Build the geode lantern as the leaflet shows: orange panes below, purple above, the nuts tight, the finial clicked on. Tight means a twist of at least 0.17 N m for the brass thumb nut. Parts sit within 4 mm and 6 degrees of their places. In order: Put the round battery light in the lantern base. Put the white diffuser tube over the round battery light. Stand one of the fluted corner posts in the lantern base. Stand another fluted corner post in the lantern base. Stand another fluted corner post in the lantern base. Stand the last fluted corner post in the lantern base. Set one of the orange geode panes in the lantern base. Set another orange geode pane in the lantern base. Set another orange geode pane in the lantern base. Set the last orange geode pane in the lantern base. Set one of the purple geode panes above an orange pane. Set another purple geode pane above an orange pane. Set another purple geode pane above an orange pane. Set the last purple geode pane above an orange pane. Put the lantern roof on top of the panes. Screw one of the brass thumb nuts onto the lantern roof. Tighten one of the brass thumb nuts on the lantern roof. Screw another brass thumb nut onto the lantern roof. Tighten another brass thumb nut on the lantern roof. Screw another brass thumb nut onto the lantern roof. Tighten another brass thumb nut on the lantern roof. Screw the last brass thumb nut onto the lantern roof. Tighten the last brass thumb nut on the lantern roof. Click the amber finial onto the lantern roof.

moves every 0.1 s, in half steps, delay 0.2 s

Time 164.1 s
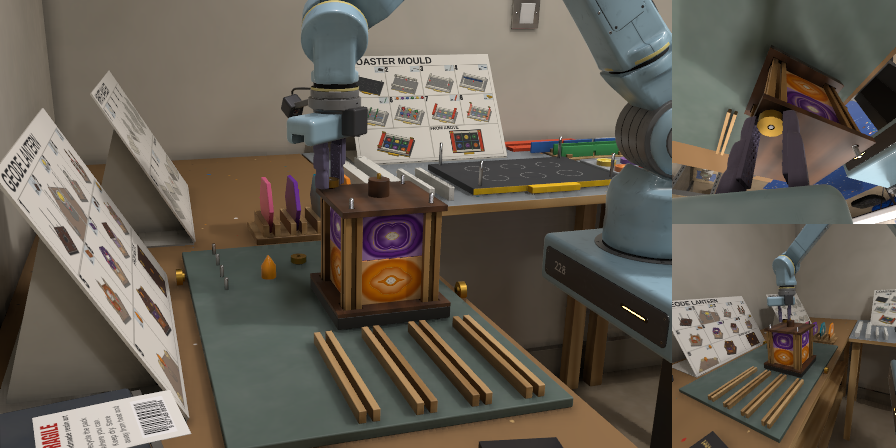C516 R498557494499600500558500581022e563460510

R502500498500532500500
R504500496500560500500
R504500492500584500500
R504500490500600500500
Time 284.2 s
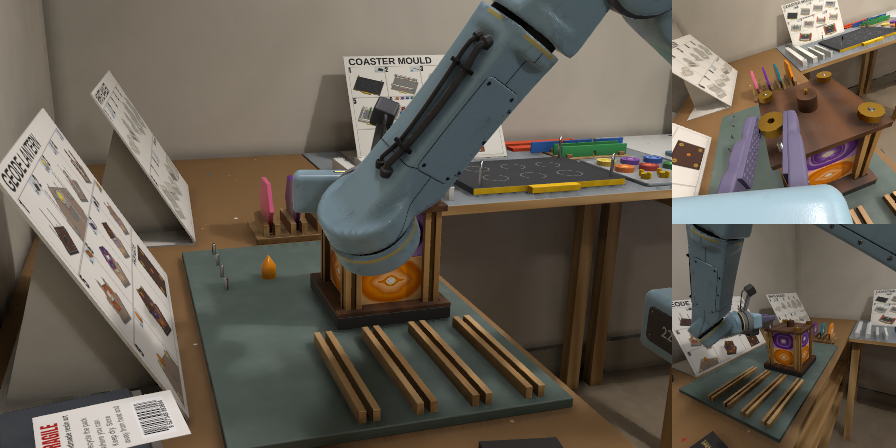C516 R506549467499502600600501501022e561488416

R500520500
R500516500
R500516500
R500510500
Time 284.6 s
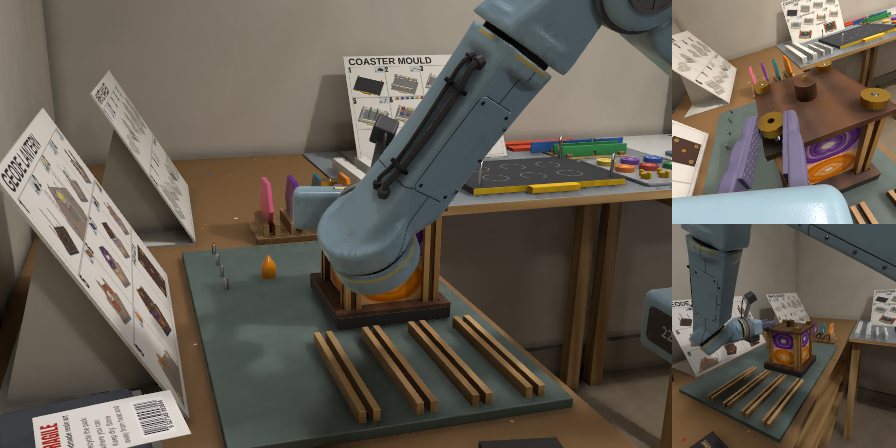C516 R506554467499501600600501501022e559491416

hold
hold
R500500500
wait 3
R500500500500500500514
R500500500500500500510
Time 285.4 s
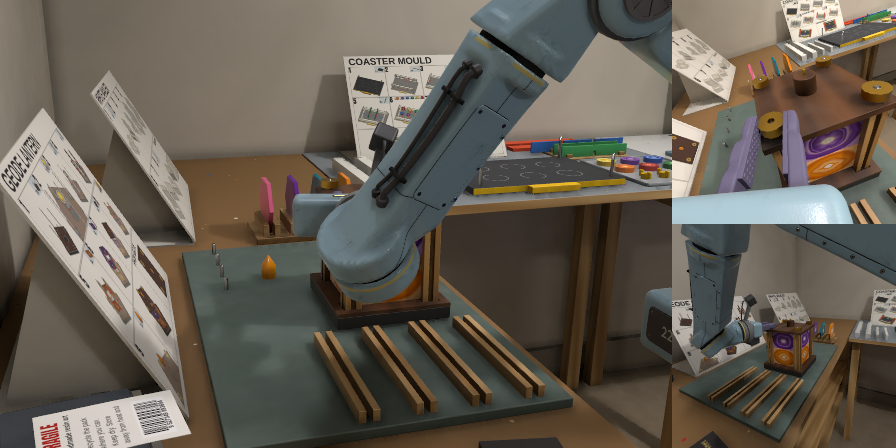C516 R506555467499501600600501501022e558492416

hold
hold
hold
hold
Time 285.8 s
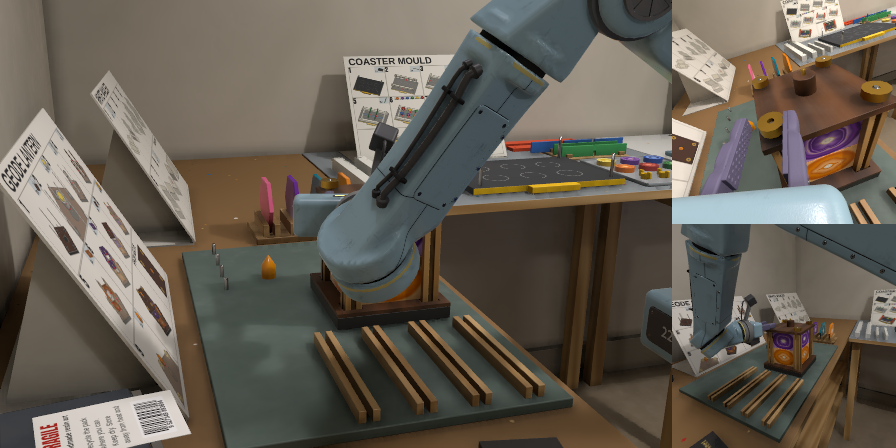C516 R506555467499501600600501501032e559492416

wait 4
R502494500
R504482500
R504456502498500500500
R502438502496498500500
R498452502484492500500
R496478504470486498500
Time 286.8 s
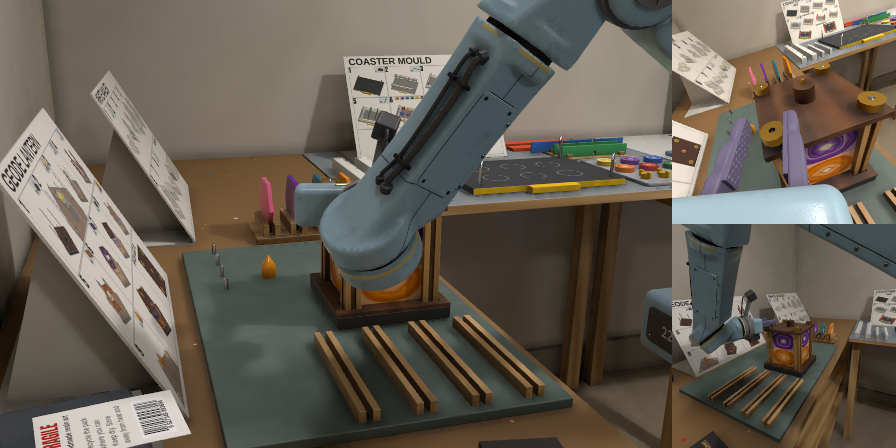C516 R506548468499502600600501501032e563486417

R496498506460480498500
R496508506454476495500
R496512504452476493500
R496512504450476491500
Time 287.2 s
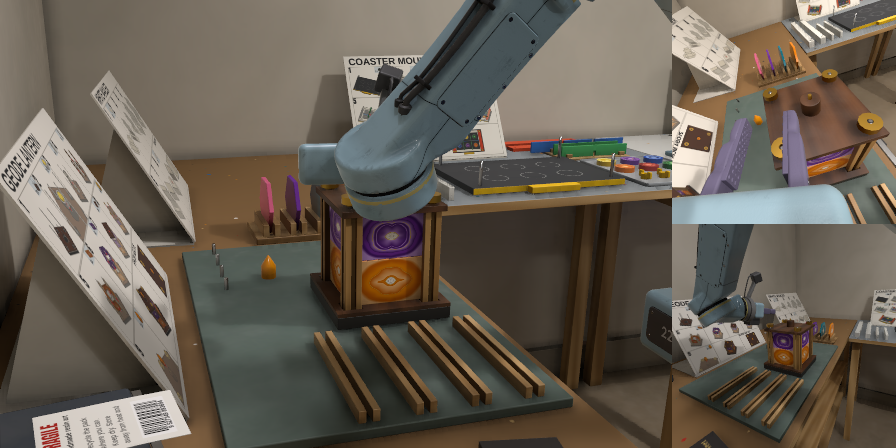C516 R506544468487526596599501513032e570472428

R496512502450474487500
R498510502452474485500
R498510502452476483500
R498510500452476481500
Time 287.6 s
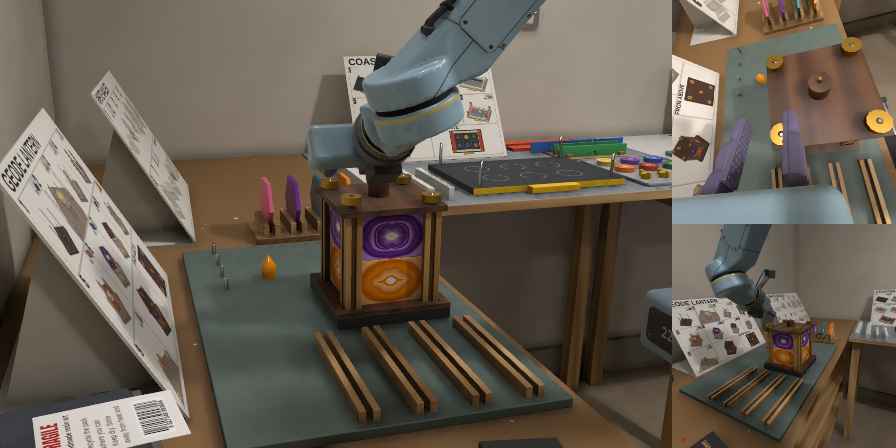C516 R505547469474559576595500532032e579461443

R500510502454476479500
R500510500456476477500
R500508500456476473500
R502508502456476471500
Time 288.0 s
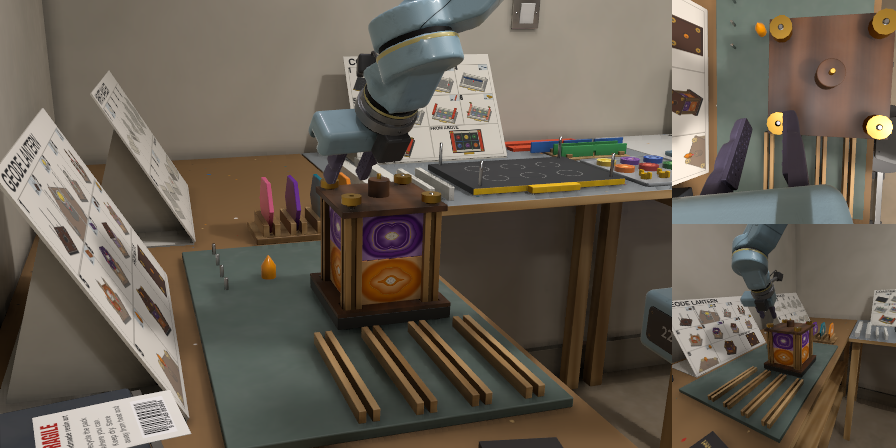C516 R505549469474585547587500549032e583457457

R504510502458476469500
R504508502462476470500
R504504500468480474500
R504504500476486482500
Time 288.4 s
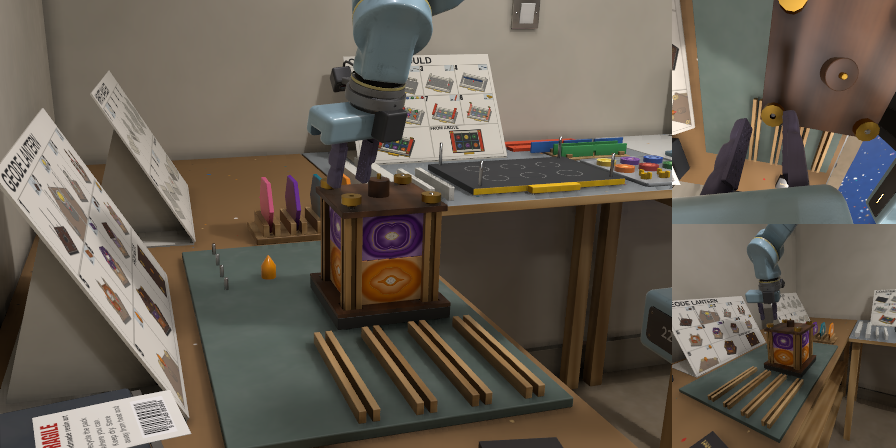C516 R505550469488598515576499565032e581460472

R502502498488494490500
R500502500496498496500
hold
hold
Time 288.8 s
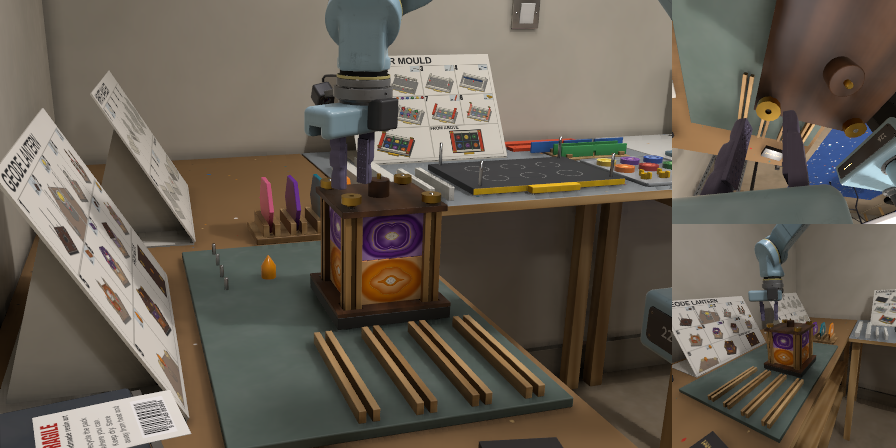C516 R506551469499600501570500571032e579463477

hold
hold
R498514500
R498526500500500498500
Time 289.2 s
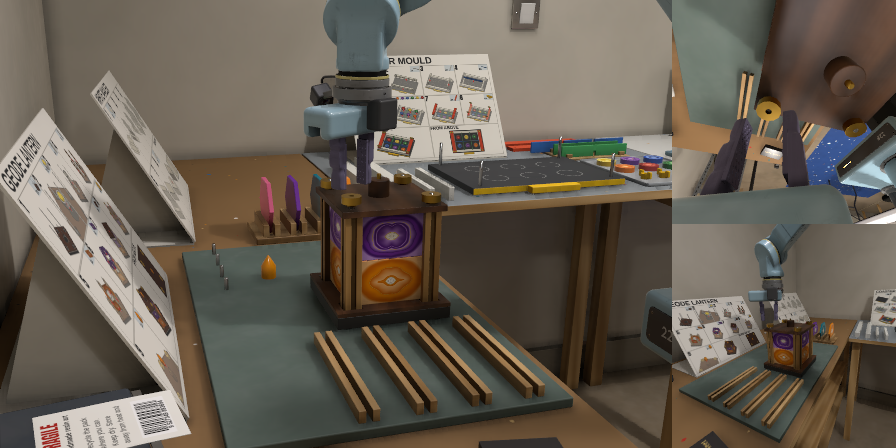C516 R506551469499600501570500571032e579463477

R496526498
R496518496
R498510498
hold
